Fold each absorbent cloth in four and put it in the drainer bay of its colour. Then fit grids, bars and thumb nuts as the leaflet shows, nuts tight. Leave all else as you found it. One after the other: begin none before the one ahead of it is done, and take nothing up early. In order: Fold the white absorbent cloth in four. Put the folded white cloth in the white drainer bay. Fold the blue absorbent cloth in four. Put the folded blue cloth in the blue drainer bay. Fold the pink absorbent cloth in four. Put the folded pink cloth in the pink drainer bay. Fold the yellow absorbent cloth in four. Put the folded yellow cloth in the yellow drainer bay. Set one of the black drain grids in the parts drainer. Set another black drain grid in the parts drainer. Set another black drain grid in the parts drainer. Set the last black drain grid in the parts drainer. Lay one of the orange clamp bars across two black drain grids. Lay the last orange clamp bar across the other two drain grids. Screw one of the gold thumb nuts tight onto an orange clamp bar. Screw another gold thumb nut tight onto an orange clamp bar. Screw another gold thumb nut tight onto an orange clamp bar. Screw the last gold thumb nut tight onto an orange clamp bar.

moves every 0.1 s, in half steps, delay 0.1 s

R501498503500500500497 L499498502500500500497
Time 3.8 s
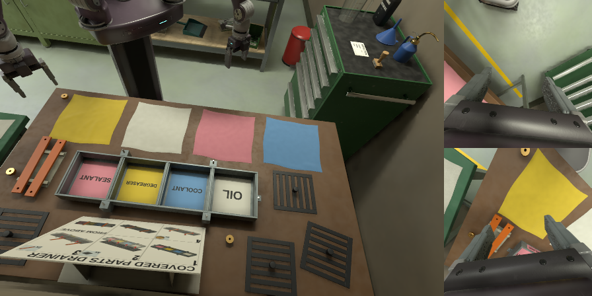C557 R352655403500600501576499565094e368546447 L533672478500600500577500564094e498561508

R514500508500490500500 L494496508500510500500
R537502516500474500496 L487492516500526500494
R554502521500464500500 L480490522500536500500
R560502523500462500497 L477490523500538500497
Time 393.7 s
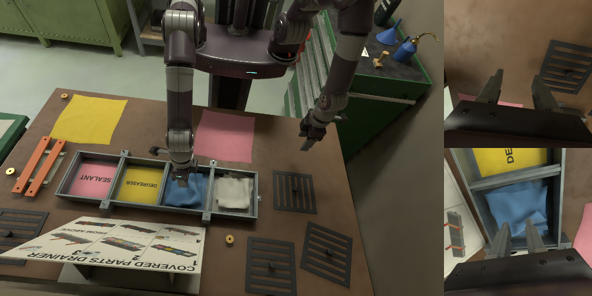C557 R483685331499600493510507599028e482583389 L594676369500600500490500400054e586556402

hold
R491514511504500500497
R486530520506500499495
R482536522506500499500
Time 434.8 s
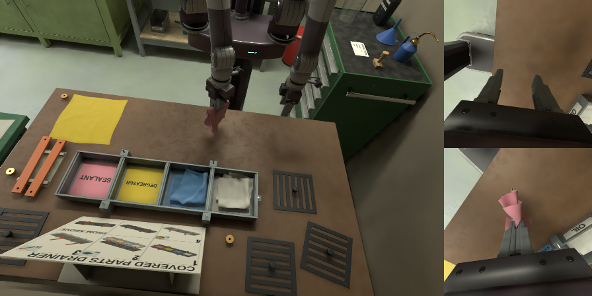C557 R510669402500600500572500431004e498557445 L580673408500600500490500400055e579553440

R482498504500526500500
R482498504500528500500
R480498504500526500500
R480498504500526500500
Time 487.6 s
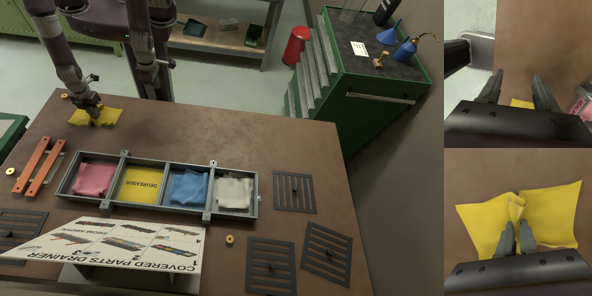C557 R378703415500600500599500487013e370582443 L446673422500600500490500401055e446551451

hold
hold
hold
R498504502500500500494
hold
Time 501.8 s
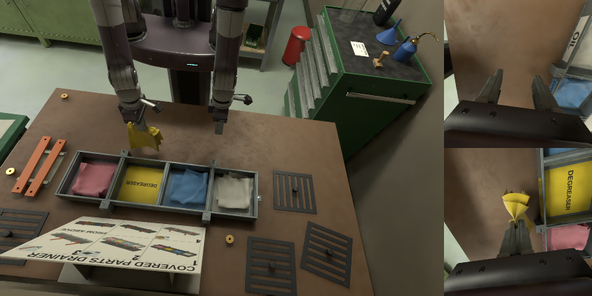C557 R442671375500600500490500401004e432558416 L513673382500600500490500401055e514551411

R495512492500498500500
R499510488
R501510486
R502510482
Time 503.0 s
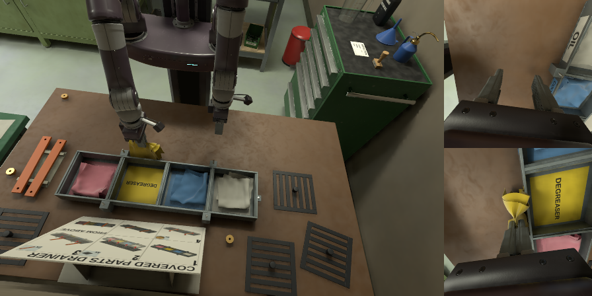C557 R444679362500600500491500400004e434569406 L513673382500600500490500401055e514551411

R503508476
R501506476
R501508476
R501510476
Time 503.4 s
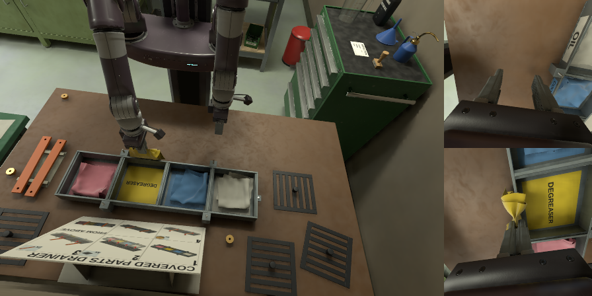C557 R445681356500600500491500400004e434573403 L513673382500600500490500401055e514551411

R499510476
R497512476
R495516476
R495520474
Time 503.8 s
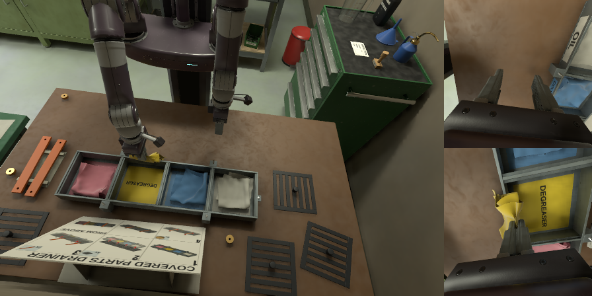C557 R445684351500600500491500400004e434578400 L513673382500600500490500401055e514551411

R495524474
R495524474
R493522477
R494522479
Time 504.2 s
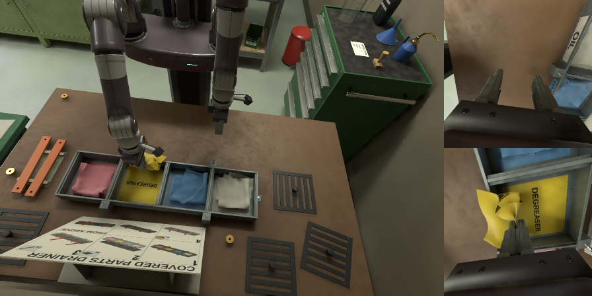C557 R444689345500600500491500400004e434585396 L513673382500600500490500401055e514551411

R496520480
R496520480
R496520480
R494518483
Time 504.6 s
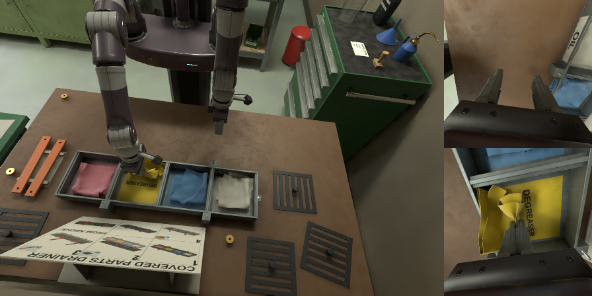C557 R443694340500600500491500400004e433592393 L513673382500600500490500401055e514551411

R494516485
R496512484496502500500
R496510482494502503500
R496506482492500501500
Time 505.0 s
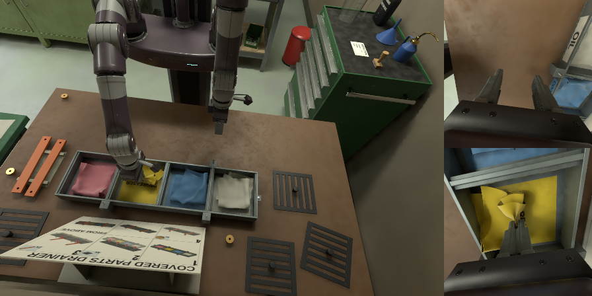C557 R442697336500600499490499401004e433597392 L513673382500600500490500401055e514551411

R496506482492500501500
R496504484492500501500
R496504484494500501500
R497502486494500501500
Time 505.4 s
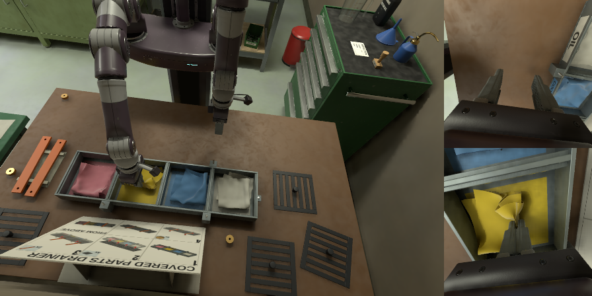C557 R441699332499600494490494401004e433600391 L513673382500600500490500401055e514551411

R497500486492500501500
R497500486492500501500
R499500488494500501500
R499500488494500501500
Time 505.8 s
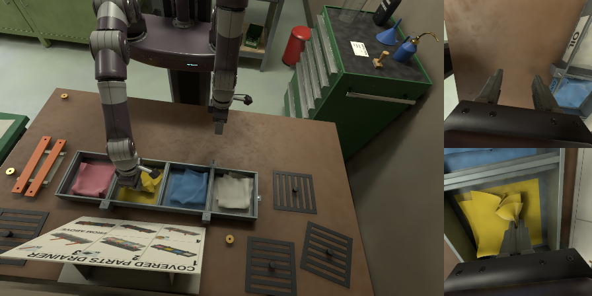C557 R441699329499599490490490401004e433601391 L513673382500600500490500401055e514551411

R499500490492500501500
R497498494
hold
hold
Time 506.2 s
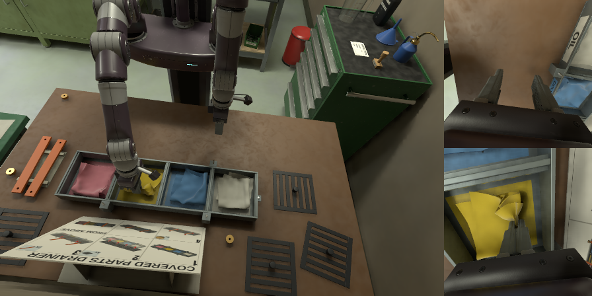C557 R441699327499599486491486401004e433601391 L513673382500600500490500401055e514551411

hold
R500500500498500500515
R500500498498500500513
R500500498498500500500
R498498498498500500500
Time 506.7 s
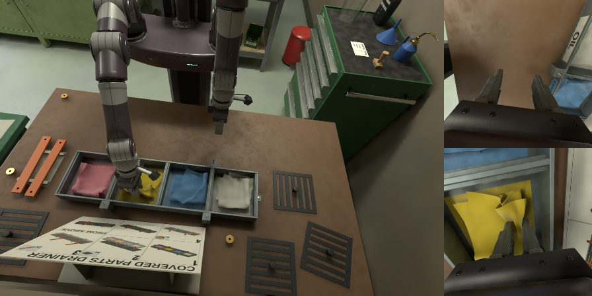C557 R441700326498599485491485402017e433601391 L513673382500600500490500401055e514551411

R498498496496500500500
R497496492
R499496490
R499498486498500500500
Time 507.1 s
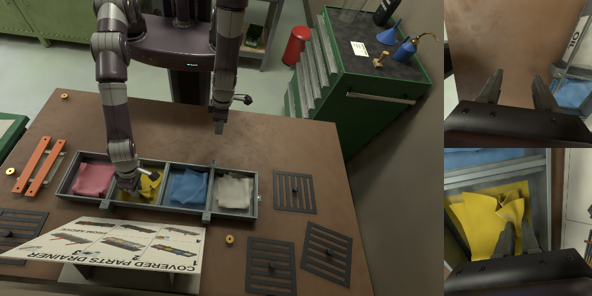C557 R441699325498599484491484402017e433602391 L513673382500600500490500401055e514551411

R499498486496500500500
R497496488
R497496492496500500500
R497496494
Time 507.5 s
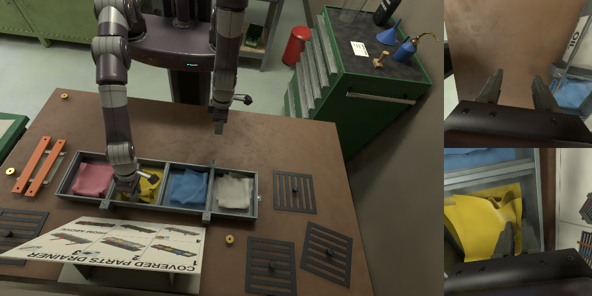C557 R440699322498598482491482402017e433604390 L513673382500600500490500401055e514551411

R500486498
R500474502502500500505
R500462504
R499458506502500500504
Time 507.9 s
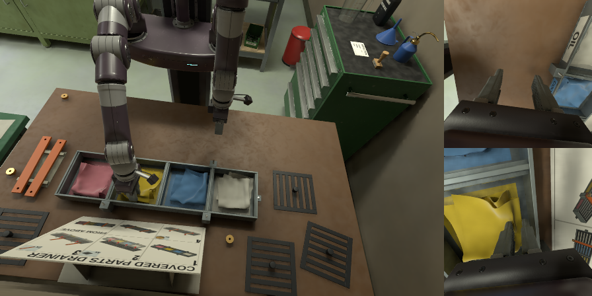C557 R440696321498598482491482402022e433601390 L513673382500600500490500401055e514551411

R499460510504500500500
R500466516506500499506
R501470524508500499500
R503472532508500499506
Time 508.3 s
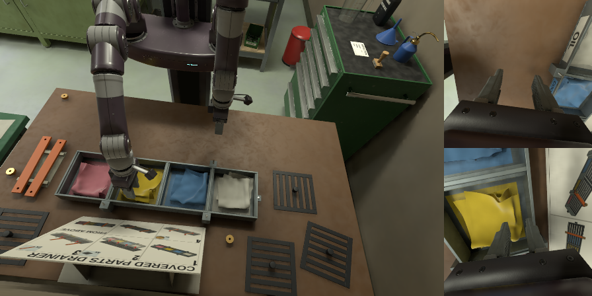C557 R440689323498599485491484402030e432594391 L513673382500600500490500401055e514551411

R504474542508500499500
R505476550508500499506
R506480556508500499500
R506482556508500499500
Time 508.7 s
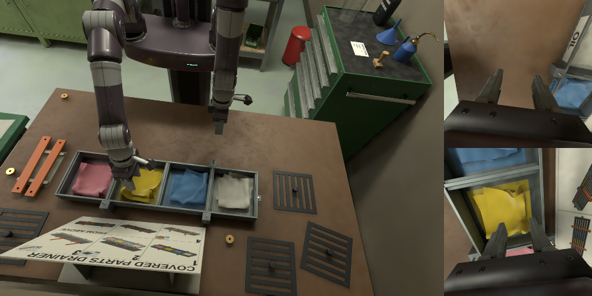C557 R441683332499599490491490401042e433585395 L513673382500600500490500401055e514551411

R502488538
hold
hold
R500500502
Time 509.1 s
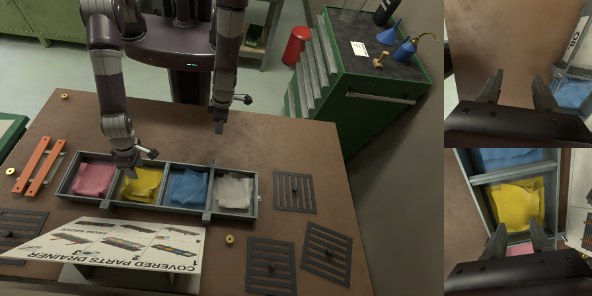C557 R442682338499600492491492401042e433582397 L513673382500600500490500401055e514551411

hold
hold
R501494524502500500500
R503490546504500500500
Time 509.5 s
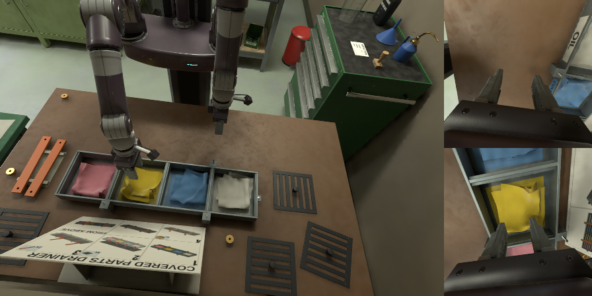C557 R442682338499600493491493401042e433581397 L513673382500600500490500401055e514551411

R506488558
R506488560504500500500
R506490560506500499500
R506490558
